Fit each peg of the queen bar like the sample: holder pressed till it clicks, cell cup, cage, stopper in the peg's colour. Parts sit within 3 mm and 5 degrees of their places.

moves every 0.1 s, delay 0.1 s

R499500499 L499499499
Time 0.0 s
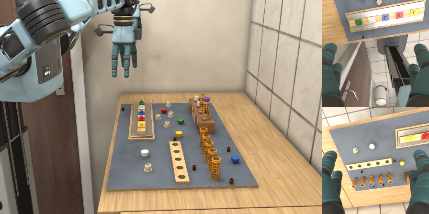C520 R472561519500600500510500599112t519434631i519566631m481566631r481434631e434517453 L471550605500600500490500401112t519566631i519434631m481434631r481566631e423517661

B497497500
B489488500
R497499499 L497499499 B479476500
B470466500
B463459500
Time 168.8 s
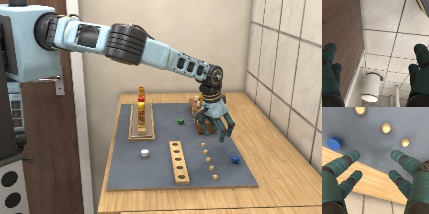C520 R550617518521596518435499576045t519469631i519531631m481530631r481470631e479534471 L321716612471595511509514401112t519566631i519434631m481434631r481566631e329592630

R532513469503496495500
R524509478
R513505488
hold
R500499500500500499500
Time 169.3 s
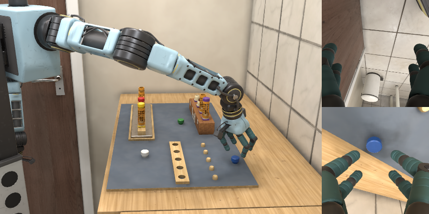C520 R564623506524594523431500572045t519469631i519531631m481530631r481470631e483538476 L321716612471595511509514401112t519566631i519434631m481434631r481566631e329592630

R498499501
hold
R498501500t500506500i500494500m500495501r500506500
R498510501t500512500i500487500m500489501r500512500
R497518502t500511500m500488501
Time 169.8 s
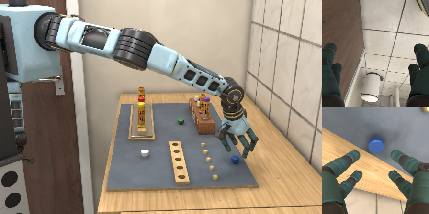C520 R564623506525594523431500572043t519471631i519530632m481530631r481471631e483538477 L321716612471595511509514401112t519566631i519434631m481434631r481566631e329592630

R497518502t500504499i500494499m500495499r500506499
R498512501t500503500i500497500m500496500r500503500
Rt500504499i500494499m500495499r500505499
Rt500508498i500489497m500490497r500509497
Rt500509496i500485494m500487495r500512495
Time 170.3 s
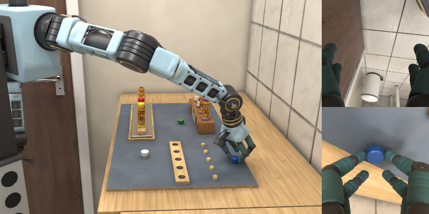C520 R564629506525594523431500572023t519481631i519520632m481518631r481482631e485540479 L321716612471595511509514401112t519566631i519434631m481434631r481566631e329592630

R498497500t500509497i500486495m500491496
R496490503m500495498r500506498
R491482508t500509498i500485495
R480477521
R468476534i500487495r500500501
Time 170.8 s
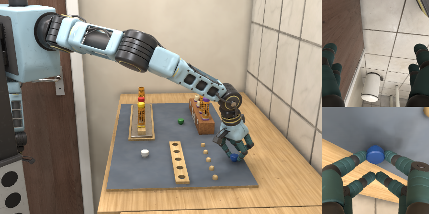C520 R564628507525594523431500572021t519481631i519519631m481507627r481493627e484539477 L321716612471595511509514401112t519566631i519434631m481434631r481566631e329592630

R459478544t500507498i500490497m500502501r500497501
R455480548t500505499i500492498m500504502r500495502
R454481550t500504499i500493498m500506502r500495502
R453482551t500503499i500494498r500495502
R453482551i500495498m500504501r500496501
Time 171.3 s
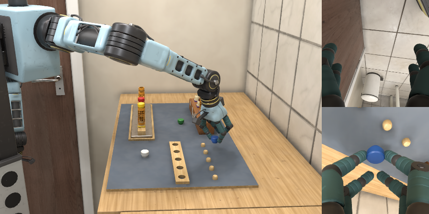C520 R547618524525594523431501573022t519481631i519520631m481511629r481489629e478533470 L321716612471595511509514401112t519566631i519434631m481434631r481566631e329592630

R453483550t500503499i500495499m500503501r500497501
R453483550
R453483550t500506498i500490497m500497499r500503499
R454483550t500508498i500487496m500494498r500506498
R454483550t500507498
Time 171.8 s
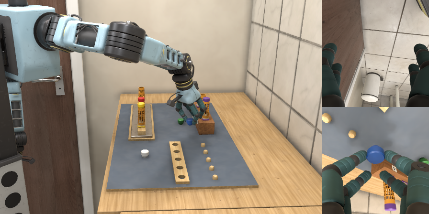C520 R527611546525594523431501573022t519481631i519520632m481514630r481486630e478533470 L321716612471595511509514401112t519566631i519434631m481434631r481566631e329592630

R454483550t500506498i500489496m500498499r500503499
R454483550t500505499i500491498m500502501r500498501
R454483549t500504499i500493498m500504502r500496501
R454482549t500503499i500494498m500504502r500495501e523510538
R454482549i500495498m500504501r500496501
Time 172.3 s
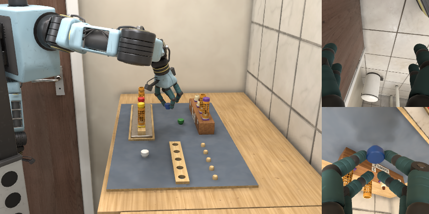C520 R508604567525594523431501573022t519481631i519520632m481511629r481489629e486537480 L321716612471595511509514401112t519566631i519434631m481434631r481566631e329592630

R454483549501500500500r500497501
R454484548i500495499
R457487546t500506498i500490497m500497499r500503499
R466495536t500509497i500485495m500491497r500509497
R476503525i500484495m500491497r500509497
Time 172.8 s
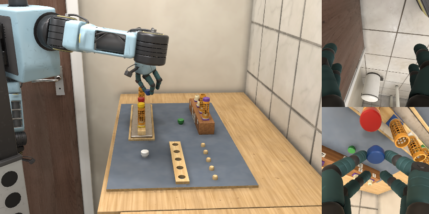C520 R488597588525594523431500573022t519481631i519520631m481515630r481485630e494542501 L321716612471595511509514401112t519566631i519434631m481434631r481566631e329592630

R487506512i500485495m500494498
R494504504t500507498i500488496m500501500r500499500
Rt500505498i500491497m500504501r500496501
Rt500504499i500493498m500505502r500495502
Rt500503499i500494498m500505502r500495502
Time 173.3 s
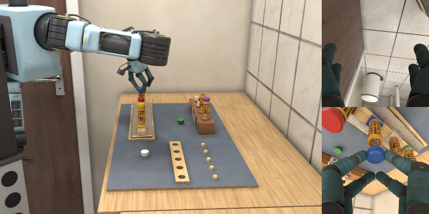C520 R482598595525594524431500573022t519481631i519519631m481509628r481491628e495544510 L321716612471595511509514401112t519566631i519434631m481434631r481566631e329592630

Rt500505499i500492498m500502501r500498501
Rt500506499i500491497m500499500r500501500
Ri500489497m500497499r500503499
R500500499i500490497m500499499r500502499
Rt500505499i500492498m500501500r500499500
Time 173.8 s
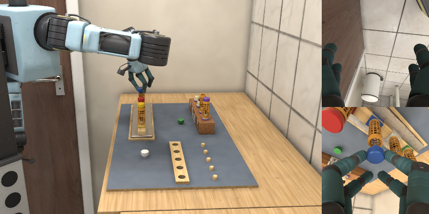C520 R482598595525594524431500573022t519481631i519519631m481511629r481489629e495544510 L321716612471595511509514401112t519566631i519434631m481434631r481566631e329592630

Rt500504499i500494498m500503501r500497501
R500499499m500504501r500496501
Rt500503499i500495499r500496501
Ri500495499m500503501
R499502499t500502499i500496499r500498501
R498508499t500503499i500495498
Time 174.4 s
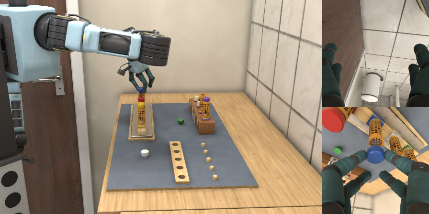C520 R482598595525594524431500573023t519481631i519520632m481515630r481485630e495544510 L321716612471595511509514401112t519566631i519434631m481434631r481566631e329592630

R498511499t500504499i500492498m500498500r500502500
R498511499t500507498i500489496m500494498r500506498
R499508499i500488497m500494498r500507498
R499506499t500506498i500490497m500497499r500503499
R499504499t500505499i500492498m500501500r500499500
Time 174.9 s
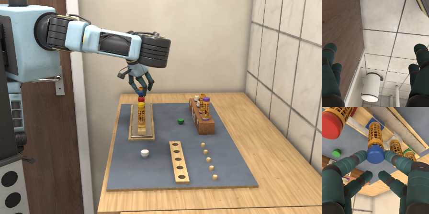C520 R482602595525594524431500573022t519481631i519519631m481511629r481489629e495545510 L321716612471595511509514401112t519566631i519434631m481434631r481566631e329592630

Rt500504499i500494498m500503501r500496501
Rm500504501r500496501
Rt500503499i500495499m500504501r500496501
Ri500495499m500503501
R500500499
Rt500501500i500497499m500500501r500501500
R500499499t500500501i500499500m500499500
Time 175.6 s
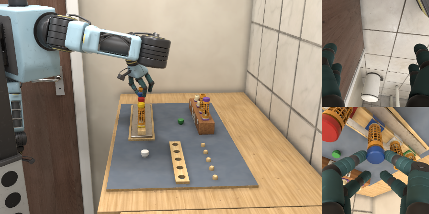C520 R482603594525594524431500573023t519481631i519520632m481515630r481485630e495546510 L321716612471595511509514401112t519566631i519434631m481434631r481566631e329592630

Rt500498500i500502500m500501499r500499500
Rt500496500i500504500m500504500r500496500
R499494499t500490499i500510499m500511500r500488500
R499485498t500490500i500510500m500513501r500486501
R500475488499501501500i500507500m500511501r500488501
